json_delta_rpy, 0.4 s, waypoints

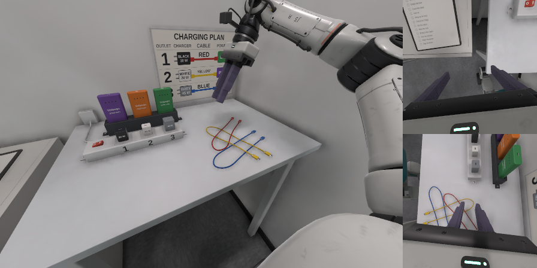R 507 -343 134, 10 38 -92, 96 -26 -1, 33. L 401 280 135, 0 0 -100, 0 -100 0, 128. Base. Head -32 34. Camera 145 -47 290, 70 -44 -56, -53 -85 0

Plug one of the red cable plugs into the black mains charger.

{"right": {"position": {"x": 21.2, "y": -60.4, "z": -20.0}, "rotation": {"roll": -15.4, "pitch": 3.4, "yaw": 22.5}}, "left": {"position": {"x": 0.0, "y": 0.9, "z": -0.6}, "rotation": {"roll": -0.1, "pitch": 0.1, "yaw": 0.0}}, "head": {"pan": -0.6, "tilt": -0.3}}
